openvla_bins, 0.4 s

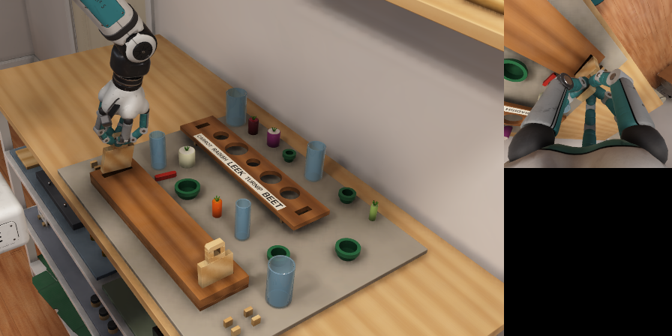R -294 -66 1344, -27 72 64, -38 -69 62, 12, tips 0 -10 145, 14 -4 143, 7 13 143, -5 16 144, -12 -8 141. Base. Camera 1729, 4 -82 -58

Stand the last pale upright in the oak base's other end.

129 130 129 128 129 129 0 128 128 128 128 128 128 128 128 128 128 128 128 128 128 128 128 128 128
